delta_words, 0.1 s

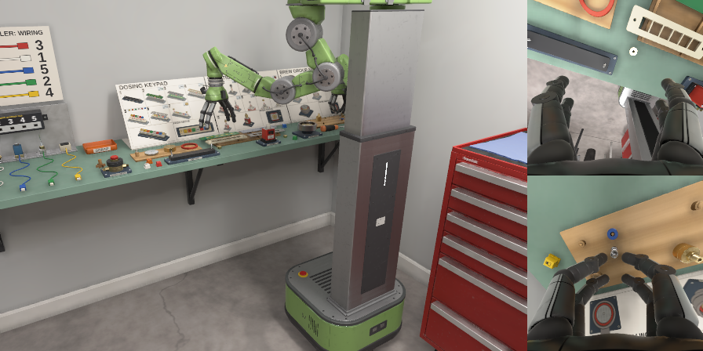R 405 504 2176, -1 100 0, -97 -1 -26, 19, tips 18 -18 147, 18 17 146, -18 17 146, -18 -17 146. L -193 419 1625, 0 100 -1, 67 0 74, 126, tips 18 74 147, 18 -74 147, -18 -74 147, -18 74 147. Base. Camera 1407, 0 38 93, 100 1 0

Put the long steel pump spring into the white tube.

R right 1 down 10 near 1 open 1t500500500i500500500m500500500r500500500 L right 0 B500500500
